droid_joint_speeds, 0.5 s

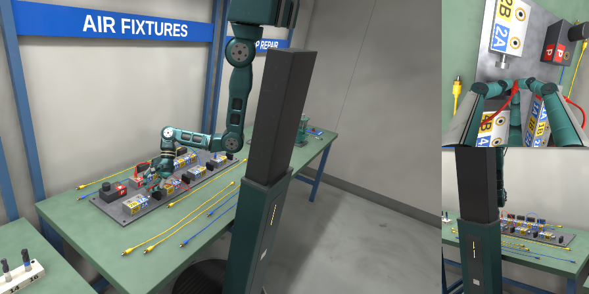R joints -29 -9 102 34 -99 39, 302 211 59, 31 31 -90, 93 -30 22, 11, tips 0 -14 152, 12 7 152, -13 7 152. Torso joints 832. Base. Camera -463 875 730, 50 -76 -41, -80 -59 12

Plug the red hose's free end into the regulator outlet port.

[0.00, 0.00, 0.00, 0.00, 0.00, 0.00, 0.80, -0.001, 0.059, -0.041, -0.066, -0.038, -0.062, 0.070, -0.041, -0.065, 0.000, 0.000, 0.000, 0.000]
